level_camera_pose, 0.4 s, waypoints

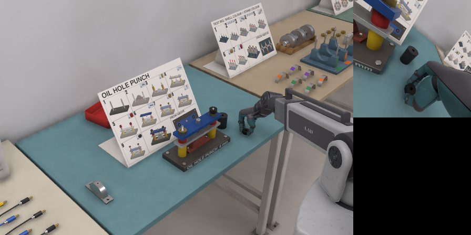R 290 1019 1390, -1 100 0, -48 0 88, 24, tips 14 27 122, 24 64 123, 6 67 123, -8 29 64, -17 31 56. Base. Camera 1858, 0 57 82, 100 0 0
R573755598499600500452500588024t500500500i500500500m500500500r500500500l500500500 B500500500

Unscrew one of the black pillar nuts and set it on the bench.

R573755598499600500451500587027t501499500i500502500m500502500r499500500l501501500
